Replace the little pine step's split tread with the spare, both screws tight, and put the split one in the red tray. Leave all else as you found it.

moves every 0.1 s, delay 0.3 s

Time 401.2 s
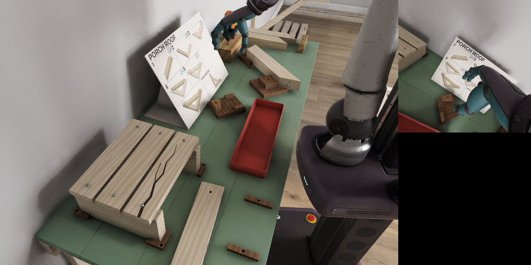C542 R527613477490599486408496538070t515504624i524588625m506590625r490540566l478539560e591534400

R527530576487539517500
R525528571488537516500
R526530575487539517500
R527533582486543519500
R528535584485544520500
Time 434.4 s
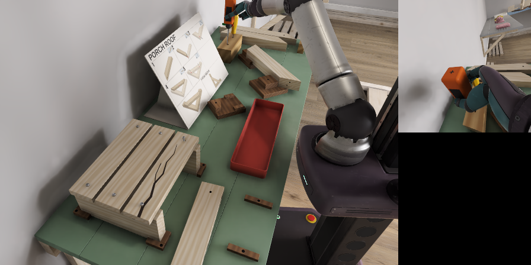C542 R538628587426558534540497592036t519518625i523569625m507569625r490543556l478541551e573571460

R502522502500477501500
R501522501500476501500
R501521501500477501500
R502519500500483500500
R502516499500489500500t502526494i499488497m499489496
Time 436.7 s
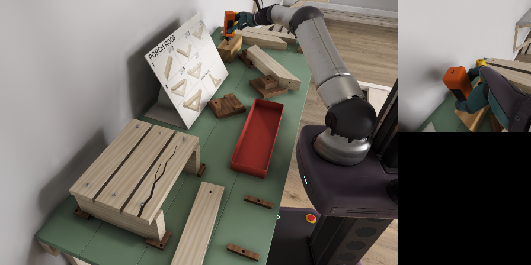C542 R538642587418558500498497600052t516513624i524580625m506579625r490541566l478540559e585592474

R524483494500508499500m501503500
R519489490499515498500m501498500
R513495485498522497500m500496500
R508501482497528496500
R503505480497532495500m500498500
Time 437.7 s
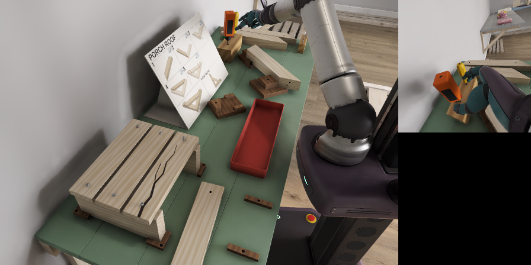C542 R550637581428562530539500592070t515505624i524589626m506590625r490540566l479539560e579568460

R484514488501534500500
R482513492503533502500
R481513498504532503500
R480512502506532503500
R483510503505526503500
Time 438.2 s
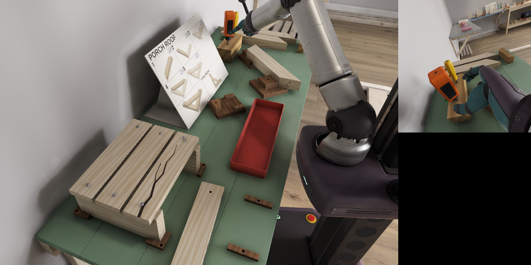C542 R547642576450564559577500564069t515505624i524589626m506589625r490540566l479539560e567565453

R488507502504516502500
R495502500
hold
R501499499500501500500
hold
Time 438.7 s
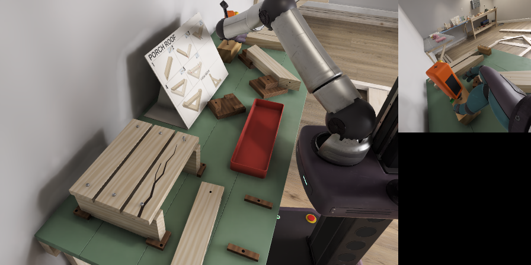C542 R540646578476558578595500530069t515505624i524589626m506589625r490540566l479539560e556577456

hold
hold
R497507511
R494515522
R493519526
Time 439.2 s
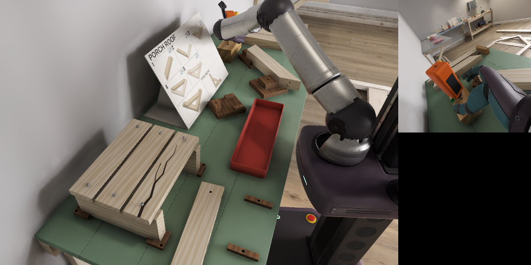C542 R540647578477558579596500527069t515505624i524589626m506589625r490540566l479539560e555578456

R496516522
R502508513
R509503507
R514500503
R515499501
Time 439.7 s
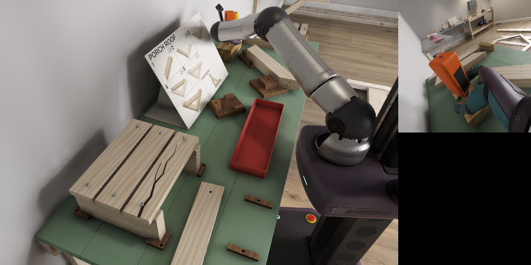C542 R538652586478558579596500527069t515505624i524589626m506589625r490540566l479539560e555588462

R512499500
R508499500
Rt499504500
Rt500503500
hold
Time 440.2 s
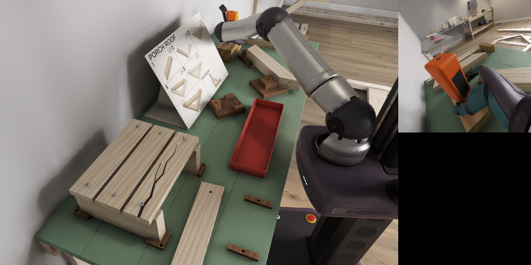C542 R542653587477558579596500527071t515503624i524589626m506589625r490540566l479539560e557589463

hold
R496496495t500500501i500503500m500503500
R491492488t500499501
R494483476i500503500m500502500
R501476463500498500500t500499500e494458471
R504474452499494499500
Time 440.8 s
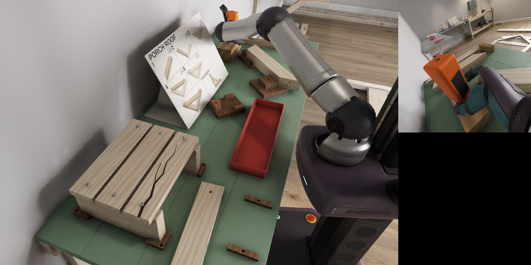C542 R542653587478558579596500527072t515503625i524590626m506591625r490540566l479539560e557588463

R501479445497490498500
R495487445496487496500
R492493449495485495500
R489496449496484494500
R487496447497482493500
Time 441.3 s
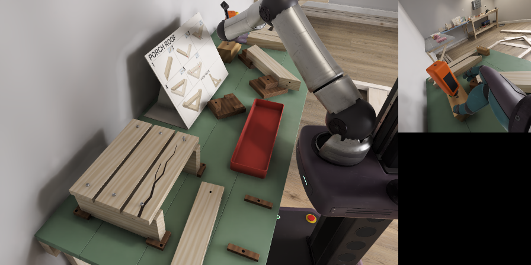C542 R541644570473559576594499534075t515502625i524592626m506592625r490540566l479539560e555572452

R484496438498480492500
R482495430499477490500
R479495420500474488500
R477494413501472486500
R476494414502472487500
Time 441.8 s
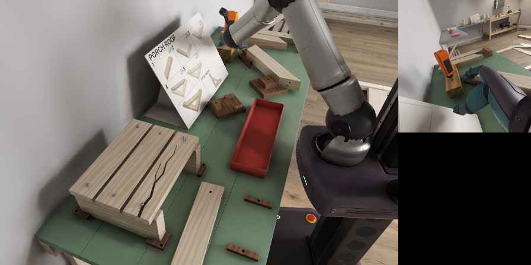C542 R534643548461566565582493557075t515502625i524592626m506592625r490540566l479539560e556558436

R477494419502474487500
R479494425502475488500
R480494429502477488500
R480494431502477489500
R480495431501477489500
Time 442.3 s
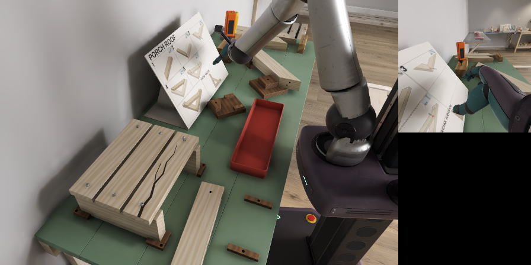C542 R523641513452573549552479583075t515502625i524592626m506592625r490540566l479539560e562545417

R480495431501477489500
R480495432501478489500
R480494432502478489500
R480494432502478489500
R480495432502477489500
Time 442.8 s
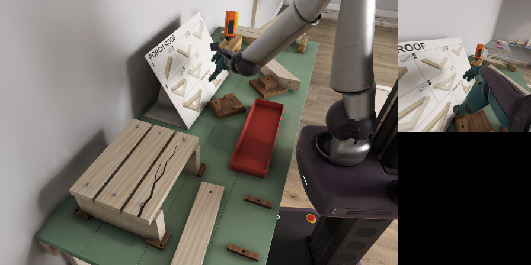C542 R514639484451580535519471594075t515502625i524592626m506592625r490540566l479539560e573538404

R480495431501477489500
R479495431501477489500
R479494431501477489500
R478495428502476488500
R477495424502475488500
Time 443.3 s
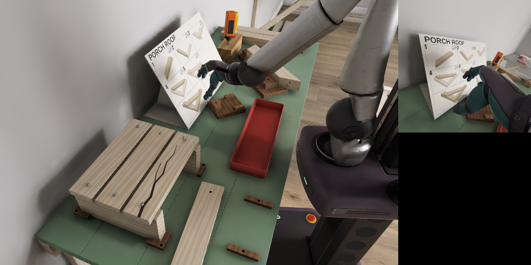C542 R504637455456587522483468593075t515502625i524592626m506592625r490540566l479539560e584535396

R475495418502474487500
R474495415502472486500
R474496416503473487500
R476498422503474488500
R479501431503477491500
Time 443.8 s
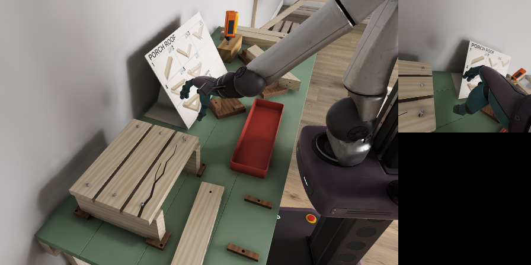C542 R494636424466594511448472580075t515502625i524592626m506592625r490540566l479539560e591534393

R482503440503480492500
R485506446504482495500
R487510451505483496500
R488517455505485497500
R489523461504487498500
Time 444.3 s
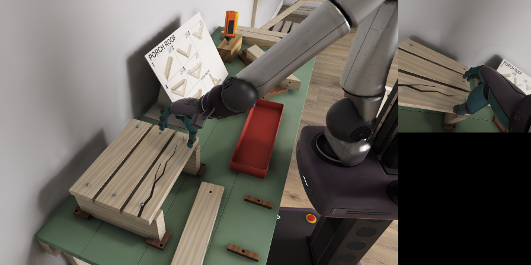C542 R485636394479598506420479557075t515502625i524592626m506592625r490540566l479539560e586535392

R493525474503491499500
R497522486
R500519496
R501517500t500503500i500496500m500495500
R501512501
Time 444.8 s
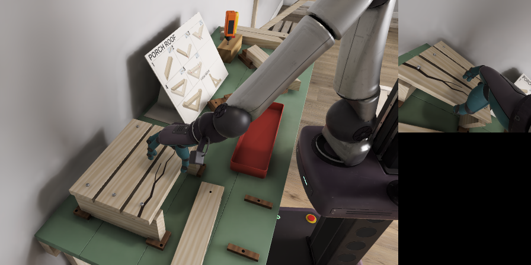C542 R479644377481598508410479539075t515502625i524592626m506592625r490540566l479539560e575537389

Ri500496500m500495500
Rt500503500i500496500m500495500
Ri500496500
Rt500503500i500495500m500495500
Rt500503500i500495500m500495500
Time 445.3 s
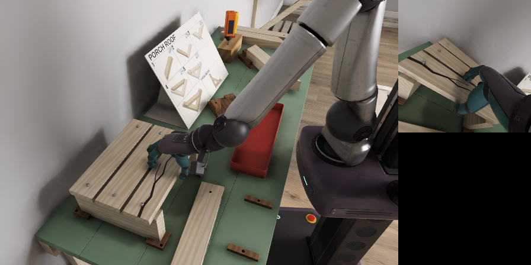C542 R479649377481598509410479538069t515505625i524589625m506588625r490540566l479539560e570538387

Ri500495500
Rt500503500i500495500m500495500
Ri500495500m500499500
Rt500499500i500499500
Rt500507500i500496500m500496500r500500499l500500499
Rt501515499i499492500m500492500r500500497l500500497
Rt501520498i499489499m500489499l501500497
Rr500500497
Rt501519497i499487498m500487498r500500497l501501497
Ri499487499
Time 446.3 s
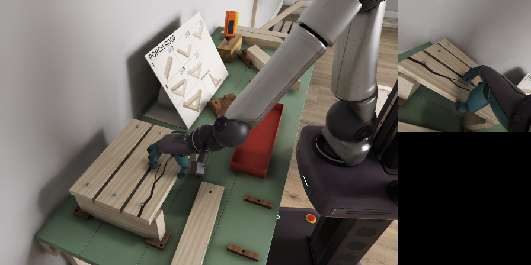C542 R479649377480598509410478538060t515510625i524584626m506587625r490540565l479539559e569538387

Rr500500497l500500498
Rr500500497l500500498
hold
hold
R502500501r500501498l500501498
R502498501
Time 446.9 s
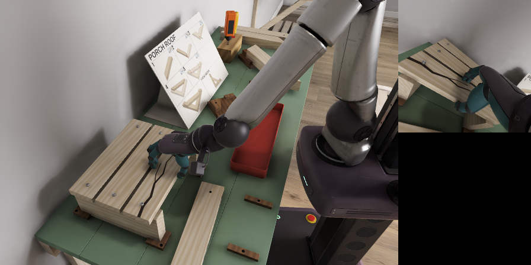C542 R479649377480598509410478539060t515510624i524584625m506586625r491540559l479540553e569538387

R502496501
R502493501r499501499l500501499
R502486501
R502478502
R504475506t501520498r500502500
R507473513
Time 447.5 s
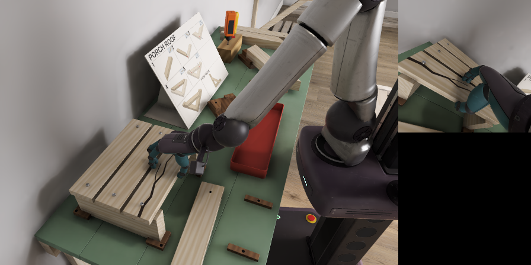C542 R479648377481598509410479539059t515510624i524583626m506586625r490541557l479541551e570538387

R515467529499499499500t501518497i500491499m500491499r500502499
R523461543t501512497i500491498m500492499
R524463542t499492502i501502501m500502502r500499502l500499502
R516476528t499493503i501500501m500499502r500497510l501498509
Rt499495503i501500502
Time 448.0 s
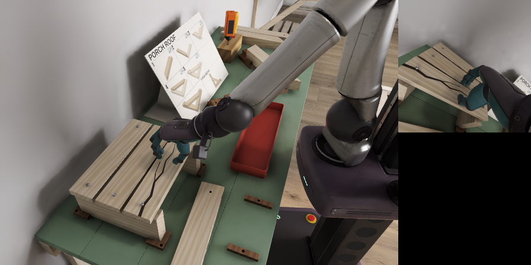C542 R481639380481598508410480538026t516531622i523570624m506573623r490543556l478541551e580536390

hold
Rt500504500i500496500m500496500r500500502l500500502
Rt500505500i500494500m500496501
Rt500505500i500494500m500496501
Rt500504500i500495500m500495500
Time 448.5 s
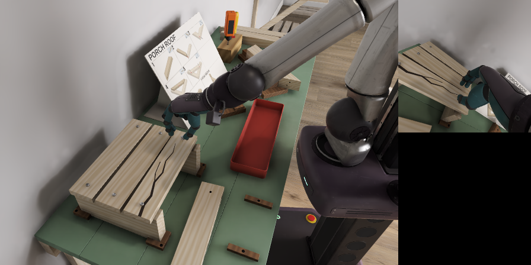C542 R487630391482598507410480538024t515528624i524566626m506568625r490540565l479539559e594534392

Rt500504500i500494500m500494500
Rt500504500i500494500m500494500
Rt500504500i500494500m500495500
Rt500502500
R505501513t500486500i500516500m500513500
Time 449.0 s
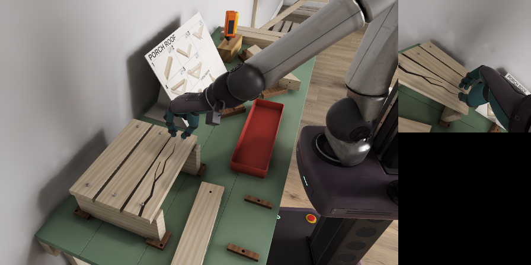C542 R487629391482598508410480538010t515535624i524558626m506561625r490540566l479539560e594534392

R512503532t500473500i501526500m500526500
R517504545499501501500t500469500i501528500m500529500
R519504548498502501500i499522499
R519504548497504502500m500509499
R519505551496505503500
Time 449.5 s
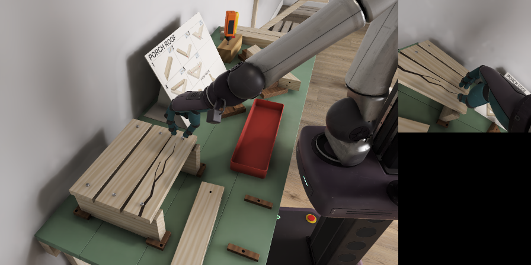C542 R488630394482598508410480538028t515526625i525567626m506570626r490540566l479539560e596534392

R520505554496507504500
R520505554495507504500i500501500
R520504553495508504500
R519504548495507504500e498500494
R516504540496507503500e495500493
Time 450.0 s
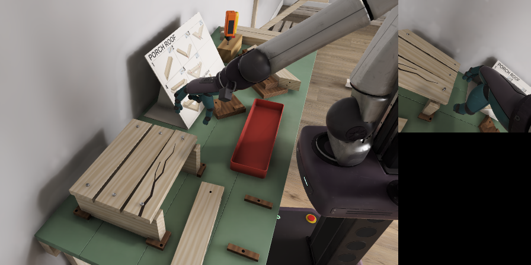C542 R496632415479598505412479543069t515504625i524588625m506589625r490540566l479539560e602534392

R514503534497506503500
R512503530497505503500
R511502528497505503500
R511503528497505503500
R511503529497505503500
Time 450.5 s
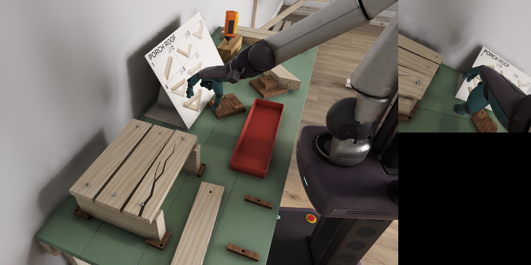C542 R504634433474597501418478553070t515504625i524589625m506589625r490540566l479539560e602534390

R514503538496506504500
R518504549495508505500
R523506560493510506500
R525507565493512506500
R525507567492512506500
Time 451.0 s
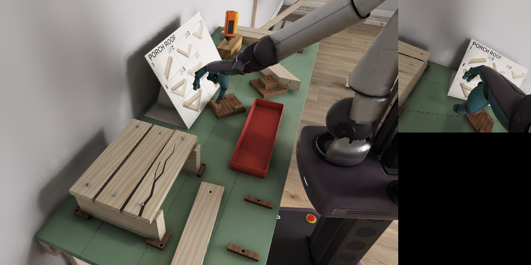C542 R508635445470595498423477560070t515504625i524589625m506589625r490540566l479539560e598534391

R526507567493512506500
R526507567492512507500
R526507566493512507500
R526507566493512507500
R526507566493512507500
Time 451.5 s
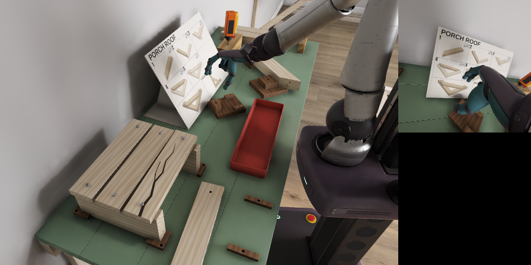C542 R518638470461592494436477573070t515504625i524589625m506589625r490540566l479539560e588535402

R526507566492512506500
R526507566492512506500
R525507566493511507500
R526507566493512507500
R528507571492513507500
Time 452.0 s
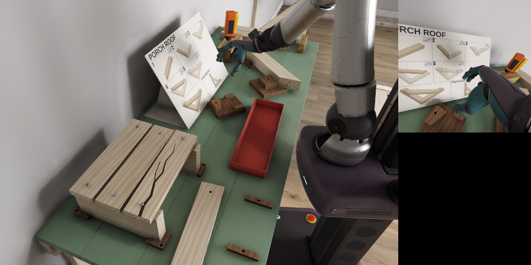C542 R529640498451587492451480585070t515504625i524589625m506589625r490540566l479539560e580540420

R531508579491515508500
R533509583491516509500
R532509582491516510500
R530508574492516510500
R526507566494516510500
